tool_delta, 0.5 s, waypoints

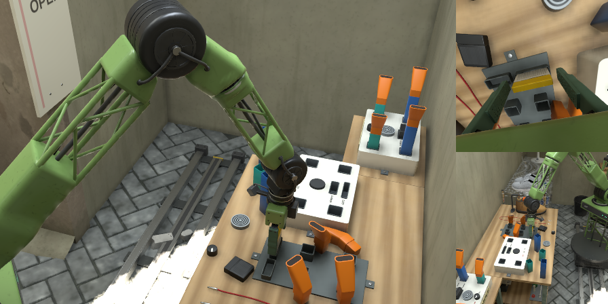R 139 995 994, 0 100 0, 32 0 95, 92. Base. Camera 1049, 0 58 81, 100 -1 0

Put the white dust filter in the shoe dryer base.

R500500500500500500464 B500500500
